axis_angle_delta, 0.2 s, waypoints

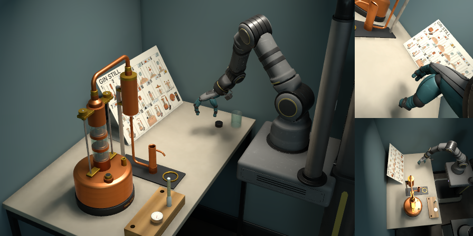R 441 -157 859, 0 2 -100, 97 22 0, 58, tips 13 4 105, 18 74 105, 3 75 105. Base. Camera -213 1332 1841, 40 -75 -53, -88 -47 0

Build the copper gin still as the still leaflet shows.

position: -0.6 -6.1 -3.4; rotation: -0.04 -0.02 -1.00 11.5; gripper: 5.7; thumb: 0.0 0.0 0.0; index: 0.0 0.0 0.0; middle: 0.0 0.1 0.0
base: -0.1 0.1 0.0
